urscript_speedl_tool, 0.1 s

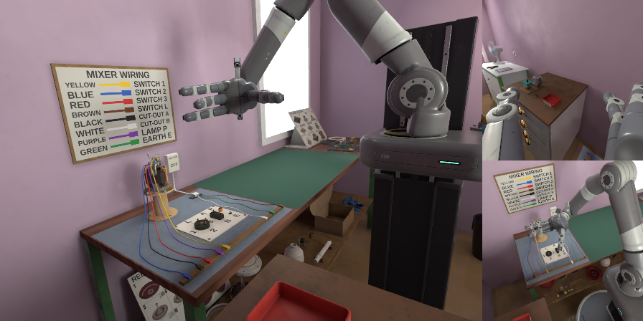R -10 18 636, -1 7 -100, -100 1 1, 152, tips 0 -93 176, 30 124 158, 0 90 178, -30 124 158. Base. Camera 424, -2 25 97, 100 7 0

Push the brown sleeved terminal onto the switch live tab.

speedl(in_tool([-0.031, 0.001, -0.051, 0.23, -0.56, -0.32]), a=5)
rq_move(3)
set_thumb([0.000, 0.085, -0.002])
set_index([0.000, 0.000, 0.000])
set_middle([0.000, -0.080, 0.000])
set_ring([0.000, 0.000, 0.000])
set_base([0.000, 0.000, 0.00])
